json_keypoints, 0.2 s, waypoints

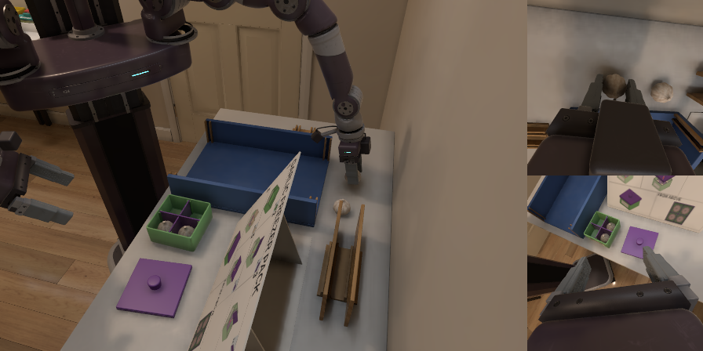R 391 -164 245, 10 67 -73, 98 -19 -4, 94. L 460 514 46, 17 13 -98, 64 -77 1, 43. Base. Camera 1029 -83 751, -65 36 -67, 49 87 -2
{"right": {"points": [379.3, -245.0, 333.1, 335.5, -153.4, 247.4, 447.4, -175.1, 242.9]}, "left": {"points": [439.0, 499.0, 162.8, 479.5, 490.2, 45.9, 439.6, 538.7, 45.3]}, "base": [0.0, 0.0, 0.000]}

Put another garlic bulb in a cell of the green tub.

{"right": {"points": [378.9, -245.5, 333.0, 335.2, -153.8, 247.4, 447.0, -175.5, 243.0]}, "left": {"points": [437.8, 492.2, 215.7, 474.3, 486.4, 98.4, 440.3, 528.5, 98.2]}, "base": [0.1, 0.2, 0.000]}
